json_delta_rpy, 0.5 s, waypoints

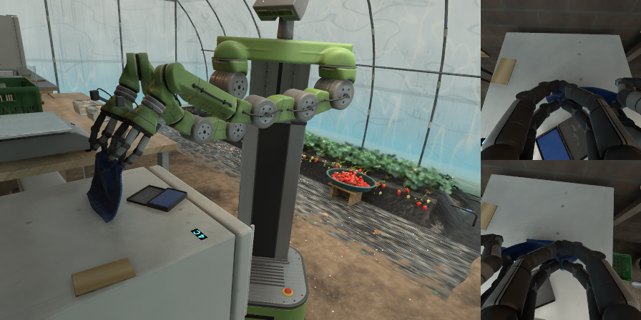R 484 -506 161, 43 -30 -85, -58 -82 0, 0, tips 18 -3 147, 18 6 148, -18 9 147, -18 -8 147. L 554 -427 162, 44 -45 -78, -71 -70 0, 0, tips 18 2 147, 18 -7 148, -18 -8 147, -18 8 147. Camera 1271 -71 453, -93 -5 -35, -8 100 6

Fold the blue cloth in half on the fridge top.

{"right": {"position": {"x": 20.0, "y": 72.9, "z": 52.6}, "rotation": {"roll": -1.5, "pitch": -2.5, "yaw": 12.7}, "thumb": {"thumb_x": 0.0, "thumb_y": 26.8, "thumb_z": -17.3}, "index": {"index_x": 0.0, "index_y": -39.6, "index_z": -28.7}, "middle": {"middle_x": 0.0, "middle_y": -36.0, "middle_z": -24.5}, "ring": {"ring_x": 0.0, "ring_y": 35.7, "ring_z": -24.5}}, "left": {"position": {"x": 1.3, "y": 86.6, "z": 51.5}, "rotation": {"roll": 1.2, "pitch": 1.3, "yaw": 12.9}, "thumb": {"thumb_x": 0.0, "thumb_y": -27.6, "thumb_z": -17.4}, "index": {"index_x": 0.0, "index_y": 40.1, "index_z": -27.9}, "middle": {"middle_x": 0.0, "middle_y": 36.6, "middle_z": -24.7}, "ring": {"ring_x": 0.0, "ring_y": -37.7, "ring_z": -24.7}}}
